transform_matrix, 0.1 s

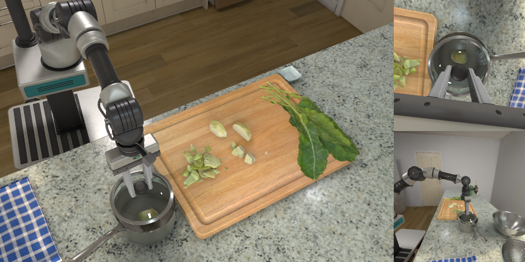R 134 -669 1071, 2 -9 -100, -99 -17 0, 40. Camera 51 -1300 2069, 23 59 -77, 94 -35 1
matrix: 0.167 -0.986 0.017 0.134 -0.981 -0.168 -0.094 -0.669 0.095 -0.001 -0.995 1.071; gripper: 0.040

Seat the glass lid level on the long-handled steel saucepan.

matrix: 0.166 -0.986 0.019 0.137 -0.980 -0.167 -0.105 -0.682 0.107 -0.001 -0.994 1.069; gripper: 0.032
